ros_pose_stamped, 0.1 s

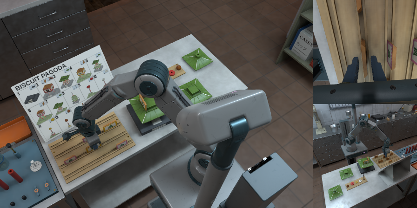R 418 354 42, 0 0 -100, 100 2 0, 24. Base. Camera -240 425 1195, 49 -30 -82, -53 -85 -1
pose: {position: {x: 0.4184, y: 0.3535, z: 0.0421}, orientation: {x: -0.702, y: -0.713, z: 0.001, w: 0.001}}
gripper: {position: 0.0238}
base: {forward: 0.0000, left: 0.0000, turn_left: 0.000}

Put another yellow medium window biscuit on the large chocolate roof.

pose: {position: {x: 0.4176, y: 0.3534, z: 0.0373}, orientation: {x: -0.702, y: -0.713, z: 0.000, w: 0.001}}
